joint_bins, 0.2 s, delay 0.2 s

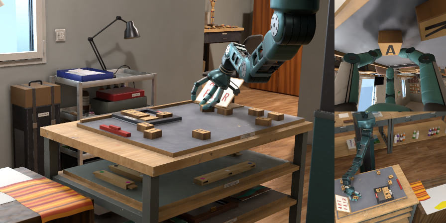R joints 38 55 49 15 -71 -143, 634 -292 911, 34 50 -80, -49 82 30, 44, tips 0 -27 152, 24 14 153, -30 18 152. Torso joints 620. Base. Camera -729 1382 1347, 66 -72 -22, -73 -68 3

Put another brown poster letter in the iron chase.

125 120 149 115 119 151 50 128 128 128 128 128 128 128 128 128 128 128 128 128
